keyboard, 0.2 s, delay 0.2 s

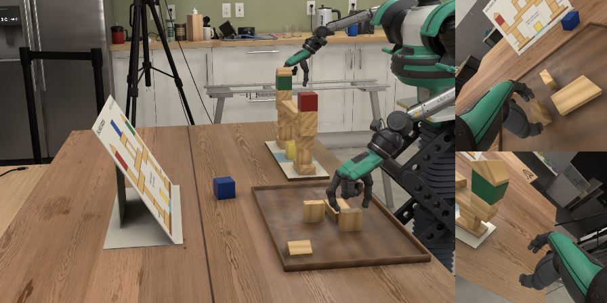R 259 376 2257, 1 100 0, -100 1 -10, 56, tips 15 11 125, 24 82 126, 6 82 126, -10 40 66, -22 39 60. L 283 508 1291, 0 100 -1, 99 0 12, 55, tips 15 -12 125, 24 -82 125, 6 -82 125, -10 -41 66, -21 -39 59. Base. Camera 580, -1 28 96, 100 2 0

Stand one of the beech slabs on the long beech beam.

R> x1 L> f9 x8 thumb 0 -5 0 index 0 5 0 middle 0 5 0
